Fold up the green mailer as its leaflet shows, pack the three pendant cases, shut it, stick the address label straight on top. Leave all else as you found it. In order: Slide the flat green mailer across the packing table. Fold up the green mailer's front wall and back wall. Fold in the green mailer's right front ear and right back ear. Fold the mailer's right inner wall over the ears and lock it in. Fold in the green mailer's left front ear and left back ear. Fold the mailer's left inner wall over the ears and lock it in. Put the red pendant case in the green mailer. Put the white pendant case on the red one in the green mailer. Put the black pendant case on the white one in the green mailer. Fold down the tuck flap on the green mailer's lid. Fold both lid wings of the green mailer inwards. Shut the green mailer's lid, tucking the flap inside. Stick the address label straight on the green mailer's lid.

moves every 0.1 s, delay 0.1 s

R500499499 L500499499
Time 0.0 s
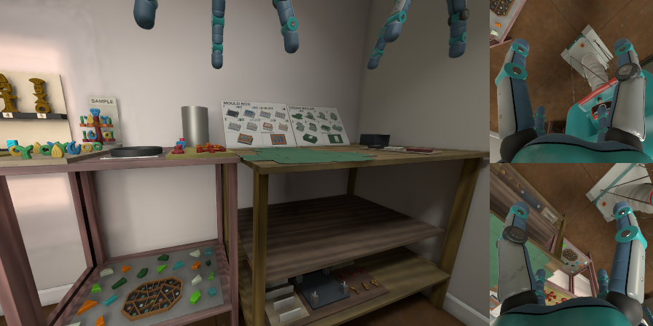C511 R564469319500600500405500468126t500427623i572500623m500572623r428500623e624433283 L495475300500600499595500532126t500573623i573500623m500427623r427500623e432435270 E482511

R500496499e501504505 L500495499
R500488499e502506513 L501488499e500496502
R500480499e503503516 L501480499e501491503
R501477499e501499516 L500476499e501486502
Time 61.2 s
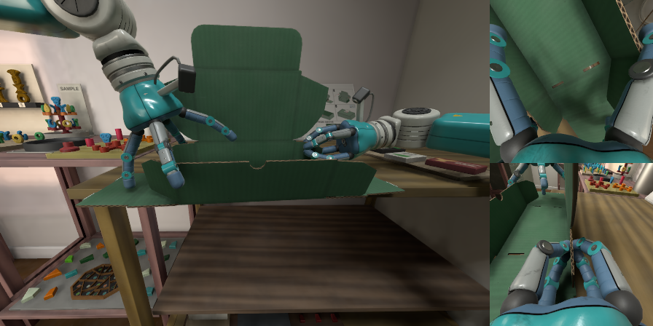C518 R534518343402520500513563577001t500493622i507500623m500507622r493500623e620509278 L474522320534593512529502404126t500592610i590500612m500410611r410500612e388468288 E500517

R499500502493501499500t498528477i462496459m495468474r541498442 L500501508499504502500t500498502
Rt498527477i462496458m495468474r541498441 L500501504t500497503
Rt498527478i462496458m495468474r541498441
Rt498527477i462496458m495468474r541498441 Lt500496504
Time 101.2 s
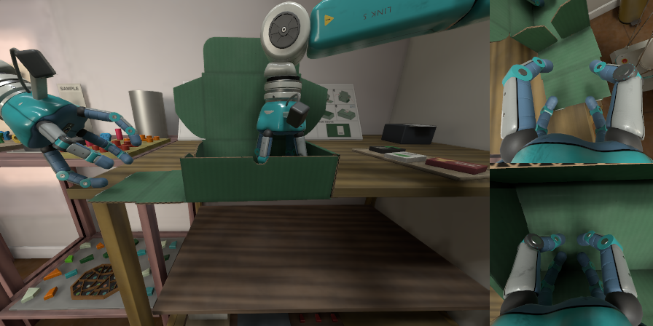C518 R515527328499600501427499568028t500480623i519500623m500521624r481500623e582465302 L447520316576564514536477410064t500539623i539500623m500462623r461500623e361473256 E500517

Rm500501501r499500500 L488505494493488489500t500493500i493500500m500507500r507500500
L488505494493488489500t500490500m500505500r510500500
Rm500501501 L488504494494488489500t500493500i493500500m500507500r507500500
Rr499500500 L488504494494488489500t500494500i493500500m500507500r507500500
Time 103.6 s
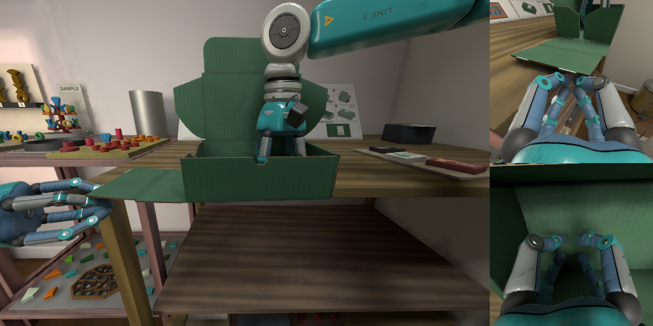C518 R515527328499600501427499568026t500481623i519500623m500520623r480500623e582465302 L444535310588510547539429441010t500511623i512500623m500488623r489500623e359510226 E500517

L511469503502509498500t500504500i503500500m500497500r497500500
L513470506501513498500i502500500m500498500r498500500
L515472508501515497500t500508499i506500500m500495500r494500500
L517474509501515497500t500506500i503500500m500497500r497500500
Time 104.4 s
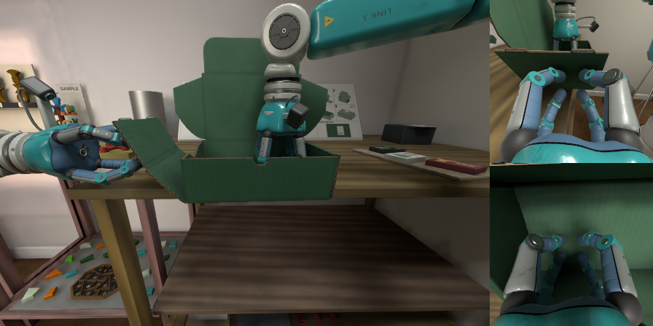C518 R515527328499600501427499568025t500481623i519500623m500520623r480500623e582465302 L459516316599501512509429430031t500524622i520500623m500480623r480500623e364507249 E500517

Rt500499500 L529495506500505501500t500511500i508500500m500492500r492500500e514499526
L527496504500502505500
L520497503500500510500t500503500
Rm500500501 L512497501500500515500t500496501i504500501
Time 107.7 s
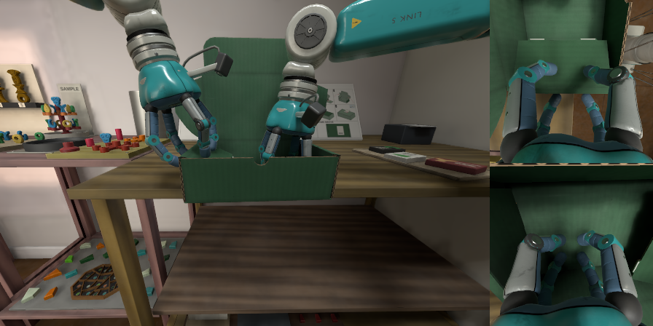C518 R515527328483599499427488568026t500481623i520500623m500520624r481500623e591468301 L478516319528596502573480434048t500531623i534500624m500469623r469500623e402446289 E500517

L503513499499500514500t500503500i500500499m500497500r497500500
Rt500498501 L502515498499500509500t500504500e521500506
L501516498
L501514498t500502501
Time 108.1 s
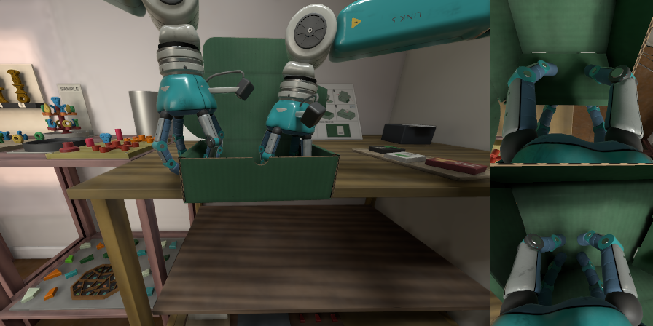C518 R515527328483599499427488568026t500481623i520500623m500520624r481500623e591468301 L479521319505600501575497434052t500533623i534500623m500467623r467500623e414444293 E500517

Rt500498502r498500502 L501511499t500502501m500502500r502500500
L500506499t500491498i485500496m500515496r515500496
Rr497500502 L499502499499501499500t500477492i469500487m500531487r531500487
L498500499500500498500t500468483i458500474m500540474r540500474
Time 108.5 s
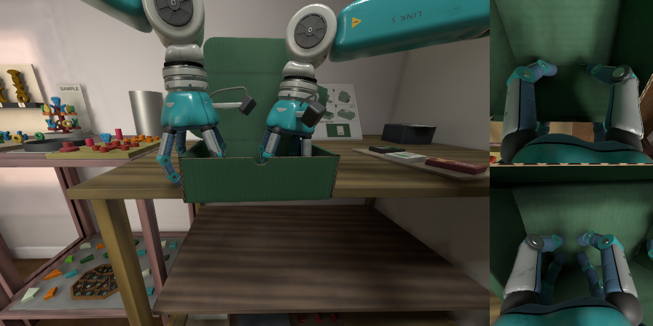C518 R515527328483599499427488568026t500481623i520500623m500520624r481500623e591468301 L480526319504600501575498434050t500534623i533500623m500470623r470500623e415446294 E500517

L498499499500500497500t500474484i461500473m500536474r535500474
Rt500497501 L499498499500500496500t500479487i465500475m500533475r533500476
L501497500500500496500t500490494i476500484m500524482r523500483
R500504498 L501496500500500496500i476500482
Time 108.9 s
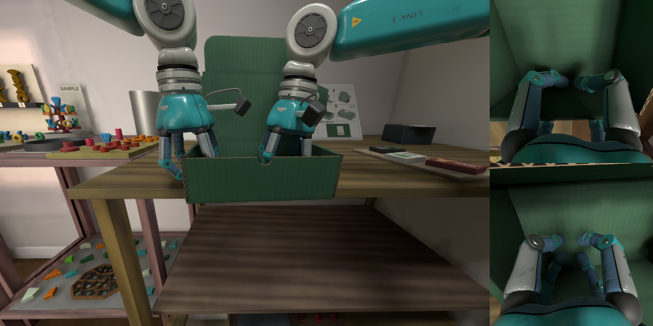C518 R515527328483599499427488568026t500481623i520500623m500520624r481500623e591468301 L478527319507600500575495434014t500514615i514500616m500487616r488500616e412447293 E500517

Rr496500501 L500496500500500496500t500492496i480500487m500519487r518500488
L499497500501500496500t500497499i486500492m500513493r512500494
L499497500501500496500t500496498r512500493
Rr496500501 L499497499500500497500m500513492
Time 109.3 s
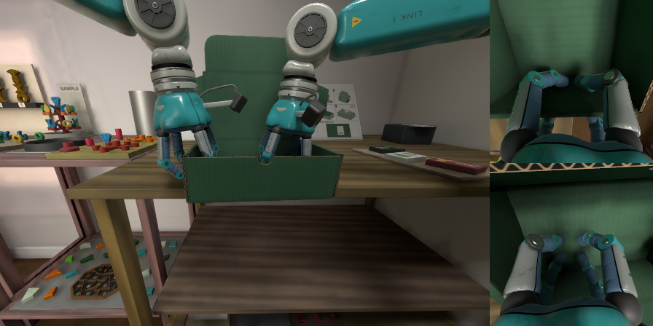C518 R515527328483599499427488568026t500481623i520500623m500520624r481500623e591468301 L478526319512599501575491434015t500515617i514500617m500488617r488500616e409448293 E500517

L498497499500500497500
L498498499500500497500
Rt500496501 L498498499500500497500t500492495i481500487m500517488r516500489
Lt500488493i478500484m500520485r519500486
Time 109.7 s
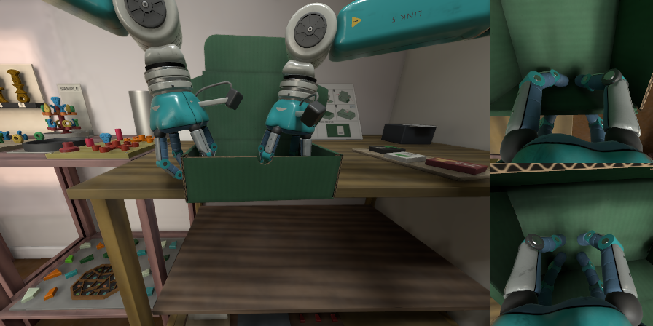C518 R515527328483598499427488568025t500481623i520500623m500520624r481500623e591468301 L478526319516599501575488434015t500516617i515500618m500488617r488500616e407448292 E500517

Rt500496502r495500502 Lt500486491i474500480m500523482r522500483
R501503499r495500502
hold
Rt500495502 Lt500486490i474500479m500522483
hold
L499497499501501497500
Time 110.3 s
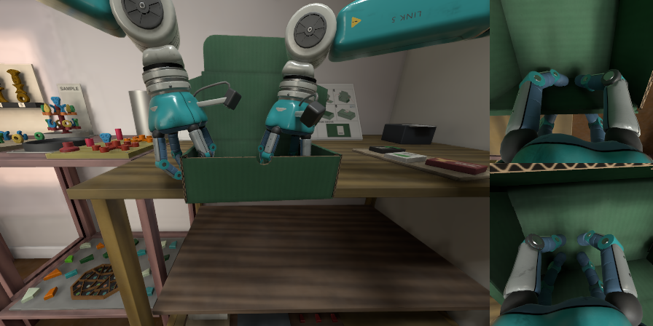C518 R515527328483598499427488568025t500481623i520500623m500520624r480500623e591468301 L478526319517599501575488434014t500516617i515500618m500488616r489500616e406448292 E500517

Rt500495502 L499497499501501496500
Rr496500502 L499497499500500496500
Rt500494502 L499497500500500495500
L499497500500500494500
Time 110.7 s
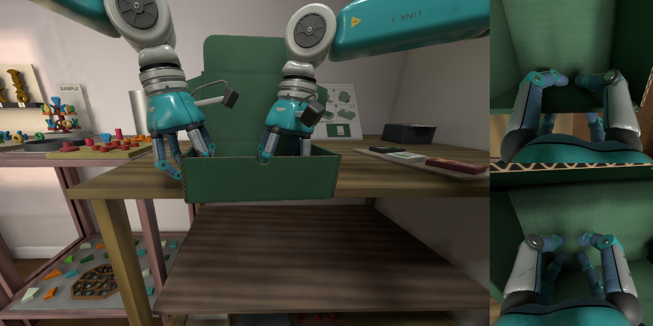C518 R515527328483598499427488568026t500481623i520500623m500520624r480500623e591468301 L478526319519598501574486434014t500516617i515500618m500488616r489500616e405449291 E500517

Lm500521485
Rr496500502 L500497499501501496500
hold
hold
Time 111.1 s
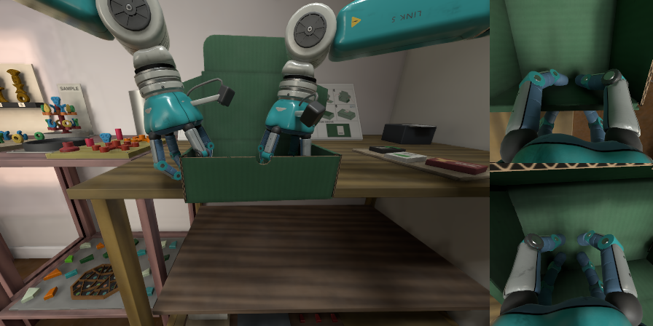C518 R515527328483598499427488568026t500480623i520500623m500520624r480500623e591468301 L478526319524597501573483434015t500516618i515500618m500488616r489500616e402450291 E500517

Rt500495502 L500497499t500484489i473501478m501521486r521501485
hold
L500496499
L500495499i473501477m501520485r521501484
Rr495500502
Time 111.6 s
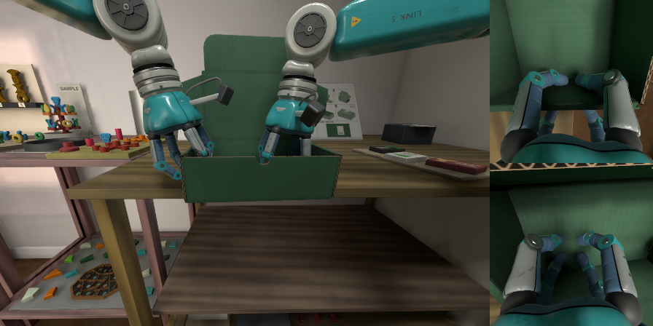C518 R515527328483598499427488568027t500480623i520500623m500520624r480500623e591468301 L478526319525597502573482434015t500516618i515500618m500488616r489500616e402450291 E500517

Li473501477m501520486r521501485
Li473501477m501520487r520501485
Li473501477m501520487r520501485
Li473501477m501520487r520501485
L500497499500500501500t500484488i473501477m501520486r520502485
Rt500496502 L501498499500499508500i473501477m501520486r521502485
L502498500499499513500i473502476m501520486r520502485
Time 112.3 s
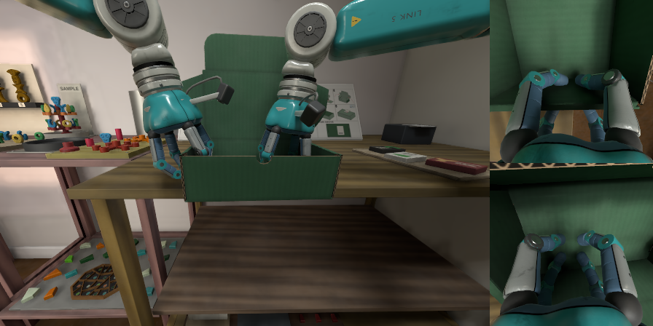C518 R515526328483598499427488568027t500480623i520500623m500520624r480500623e591468301 L478526319524597502573483434015t500516618i515500618m500488616r489500616e403450291 E500517

L503499500499499516500t500486490i474502478m501519488r519502486
L503499500500499514500t500493496i482500488m500515491r514500491
R501503499 L501498500t500493496i481500487m500516489r515500489
R501502498 L500497500500500501500t500491495i478500484m500520485r519500486
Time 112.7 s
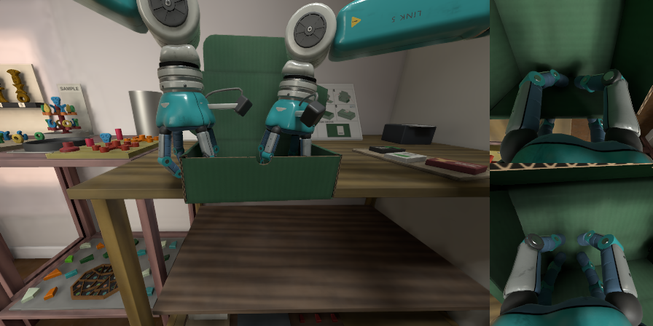C518 R515527328483598499427488568026t500480623i520500623m500520624r480500623e591468301 L478526319501600500576499435013t500515616i514500618m500488617r489500617e415446294 E500517

L500496500t500487492i474500480m500523481r522500482
R501501498r496500502
Lt500488492
Rr496500502
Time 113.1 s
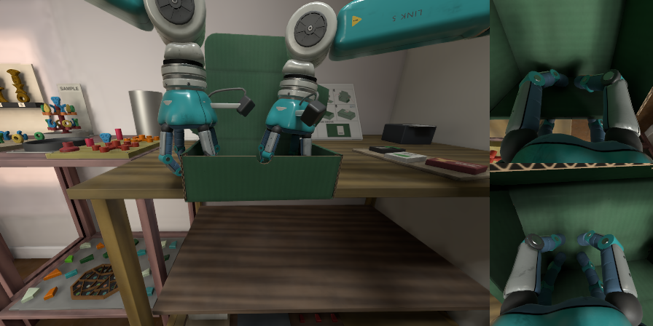C518 R515526328483598499427488568026t500480623i520500623m500520624r480500623e591468301 L478525319500600500576500435013t500514617i515500618m500488617r489500617e415446294 E500517

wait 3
Rt500497501
Rr497500501 L500499500
hold
Rt500498501
hold
Rr498500501
hold
hold
B507500500
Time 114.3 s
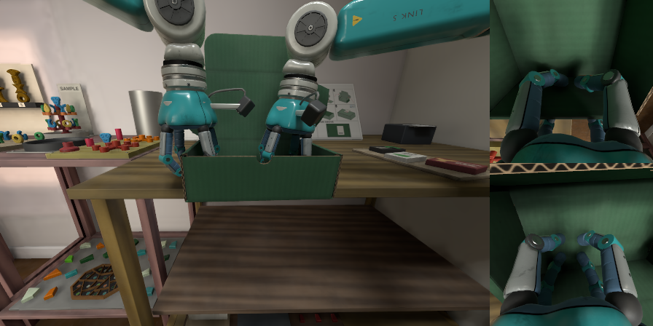C518 R515526328483598499427488568027t500480624i520500623m500520624r480500624e591468301 L478526319500600500576500435013t500514617i515500618m500488617r489500616e415446294 E500517

R500502499t500498500 B520500500
B534500500
Rt500499500r499500500 B546500501
B552500501
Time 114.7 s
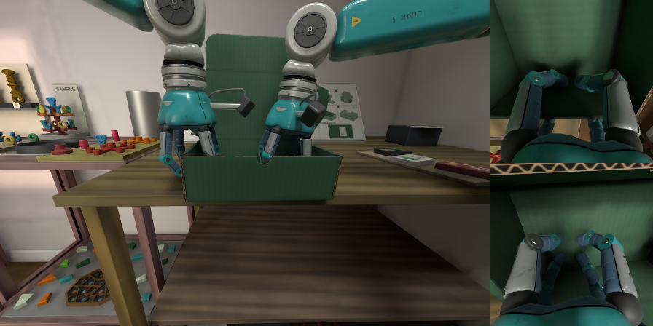C517 R515526328483598500427488568028t500479623i520500623m500520624r480500624e591468301 L478525319500600501576500435013t500514617i515500618m500488617r489500616e415446294 E500517

B552500501
B547500501
Rt500500501 B537500501
B523500501
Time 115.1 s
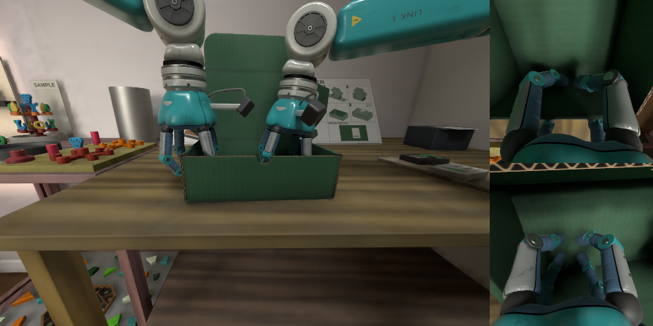C518 R515526328483599499427488568027t500479623i520500623m500520624r480500623e591468300 L478526319500600500576500435013t500514617i515500618m500488617r489500616e415446293 E500517

hold
Rt500499500
hold
hold
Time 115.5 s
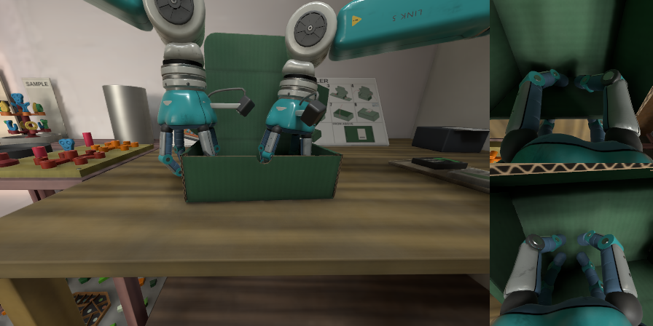C518 R515526328483599499427488568026t500481623i520500623m500520624r480500623e591468301 L478525319500600500576500435013t500514617i515500618m500488617r489500616e415446294 E500517

hold
hold
Rt500498501
hold
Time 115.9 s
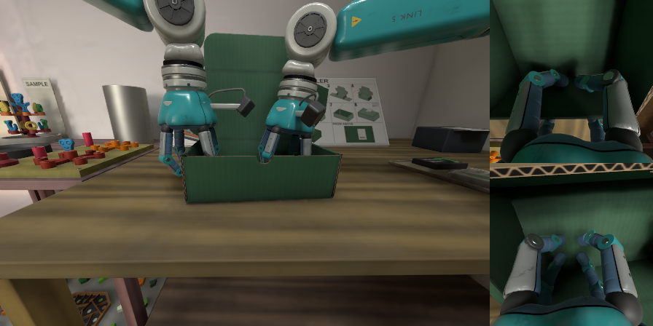C518 R515527328483598499427488568026t500481623i520500623m500520624r481500623e591468301 L478526319500600500576500435013t500514617i515500618m500488617r489500616e415446294 E500517

hold
R497500499500502500500 L497499502500502500500
R495500499500504500500 L493499504500504500500
R494501499500504500500t500498501 L492499504500504500500
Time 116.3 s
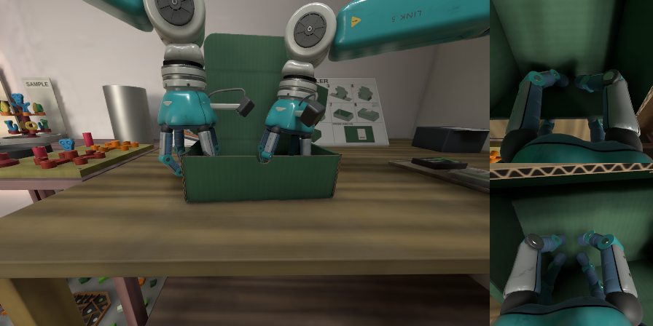C518 R515527328483598500428488568026t500481623i520500623m500520624r480500623e590468301 L478526319500600500575500434013t500514617i515500618m500488617r489500616e415446294 E500517

R495502498499504500500 L493499503500503500500t500490493i477500482m500520484r519500485
Lt500495497i483500489m500513491r512500491
Lt500496498i485500490m500512492r511500493
Rr498500501 L499498500500500499500t500495497i483500489m500514491r513500491
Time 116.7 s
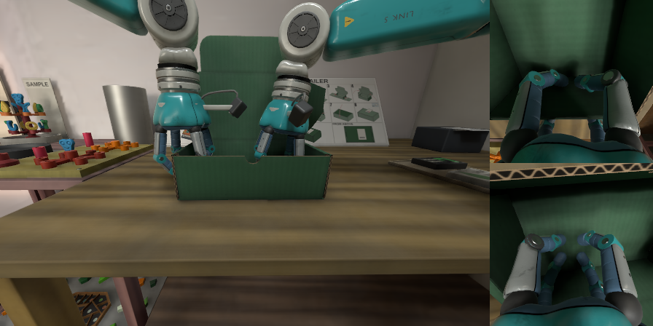C518 R512527328483598500432488572026t500481623i520500623m500520624r480500623e589468301 L475526321500600500572500431013t500515617i515500618m500488617r489500616e413447293 E500517

Rr498500501 Li484500489m500513491r512500491
Rt500497501r498500502 L499498499500500499500t500493496i481500487m500516489r515500490
L500498499500500499500t500490494i477500483m500519485r518500486
L500498499500500499500t500487491i474500479m500523481r522500482
